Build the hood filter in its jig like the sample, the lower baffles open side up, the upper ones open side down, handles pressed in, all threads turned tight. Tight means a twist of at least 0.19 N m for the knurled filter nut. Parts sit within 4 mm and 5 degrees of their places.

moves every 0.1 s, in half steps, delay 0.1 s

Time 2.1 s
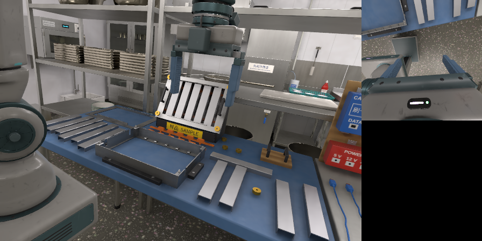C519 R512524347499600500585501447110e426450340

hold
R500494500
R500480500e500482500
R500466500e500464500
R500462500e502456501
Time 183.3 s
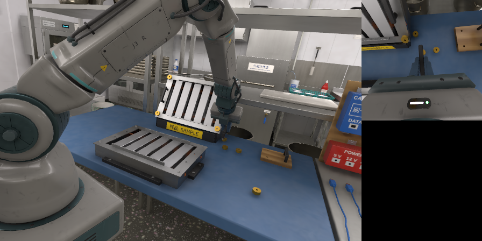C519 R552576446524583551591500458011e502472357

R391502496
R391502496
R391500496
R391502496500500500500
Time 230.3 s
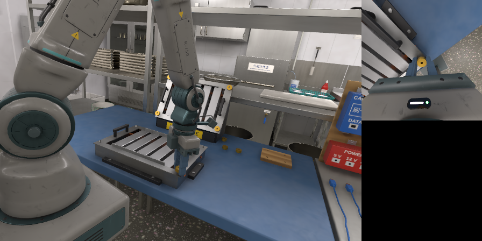C519 R508589382500600501536501407023e477452357

R496502500501604503500
R496502500501604503500
R496502500501604503500e491502515
R495502501502604501500
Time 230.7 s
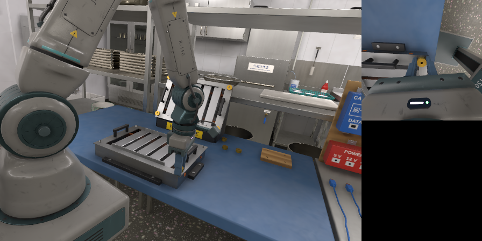C519 R508589382500600500459500409023e473452362

R496502502502604501500
R496502502502604501500
R496502502502604501500
R496502502502602501500
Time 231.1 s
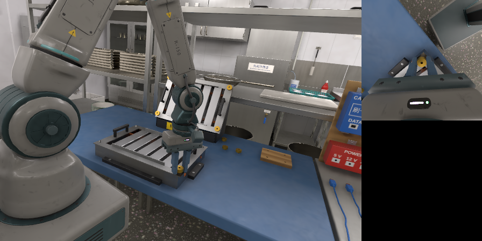C519 R508589382501600500406500465023e470452367

R496502502502602501500
R499502502502604501500
R499502502502604501500
R499502502502604501500
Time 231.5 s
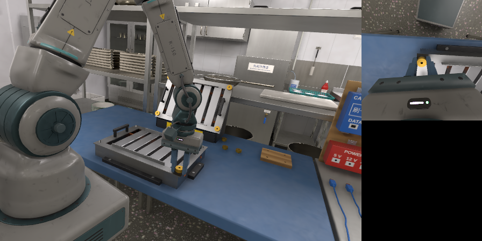C519 R508589382500600500409501541023e466453373

R499502502502604501500
R500502500500604500500
R500504500500598500500
R500502500500562500500
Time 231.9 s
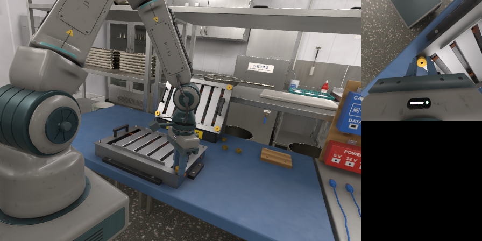C519 R508589382500600499464501593023e461456380

hold
hold
hold
R500502500500500500513
hold
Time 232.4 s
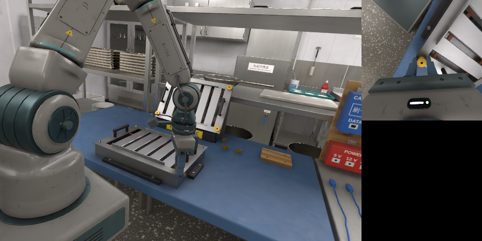C519 R508589382500600499481501598023e459457382

hold
hold
R500500500500474500500
R500500500500430500500
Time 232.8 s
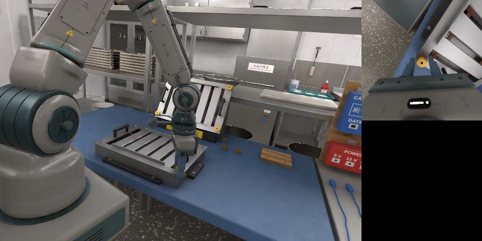C519 R508589382500600499482501598036e459457383

R501500498500398500500
R501500498500388500500
R500498500500390500500
R499500502500390500500
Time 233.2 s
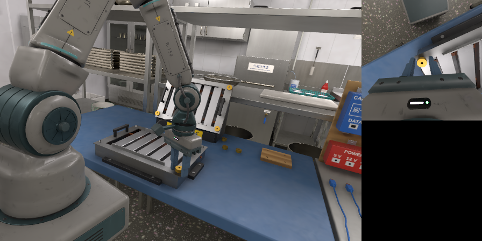C519 R508589382500600500425500566036e463455376

R500500500500388500500
R500500500500388500500
R500498500500390500500
R500498500501390498500
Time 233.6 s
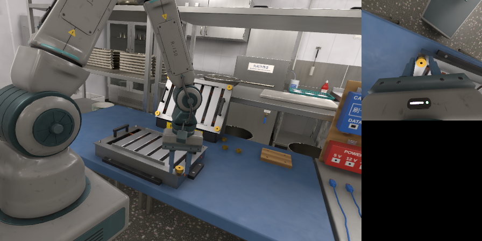C519 R508590382500600500401500489036e468453370

R500500500500390500500
R500500500500390500500
R502500501500390500500
R500500500500390500500
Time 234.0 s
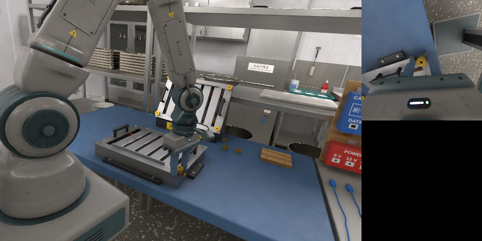C519 R508589382500600501442501419036e472452364

R500500500500388500500
R500500500501388498500
R500500500501390498500
R500500500498390499500
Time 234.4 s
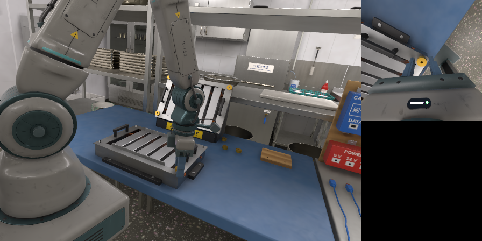C519 R508589382499600501522501402036e476452359

R500500500498390499500
R500500500500390500500
R498500499500390500500e523504469
R500500500500390500500
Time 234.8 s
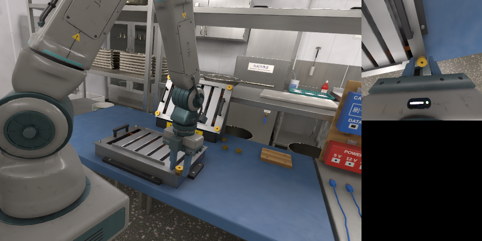C519 R508589382499600500587501451036e479452354

R500500500500390500500
R500500500501388498500
R498500499501388498500
R498500499498390499500
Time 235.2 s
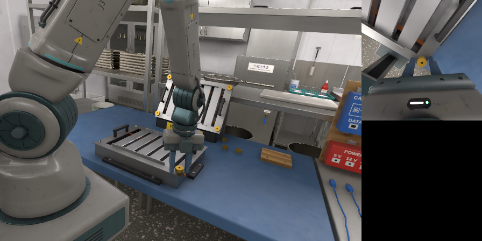C519 R508589382499600500595501532036e484453347

R500500500498390499500
R500500500500390500500
R501500498500390500500
R500500500501390498500
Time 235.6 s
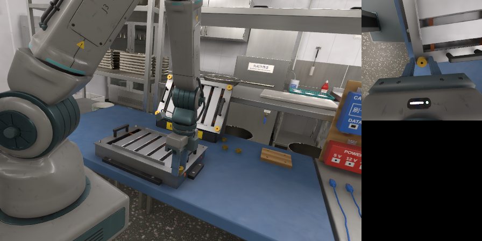C519 R508589382499600499540501592036e488455342

R500500500501414498500
R500500500500458500500
hold
hold
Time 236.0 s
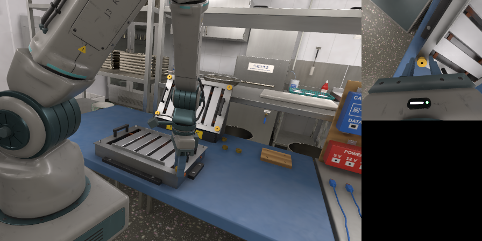C519 R508589382500600499481501598036e491457337

R500500500500502500464
hold
hold
hold
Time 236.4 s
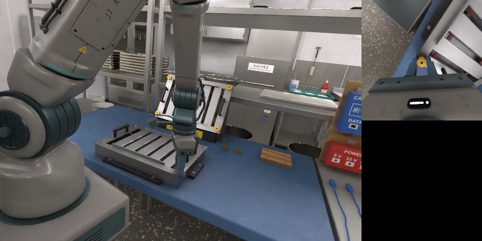C519 R508589382500600499481501598023e492457337

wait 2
R500500500500544500500
R500500500500586500500
R500500500500602500500
R500500500502604501500
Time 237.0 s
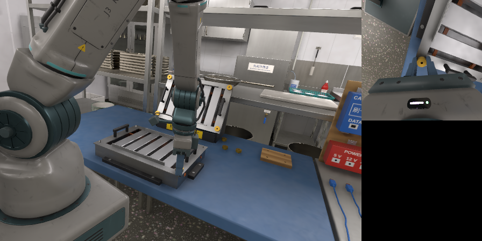C519 R508589382500600499512501599023e490456340

R500500500502604501500
R498500499499604502500
R498502499499604502500
R498502499501604503500
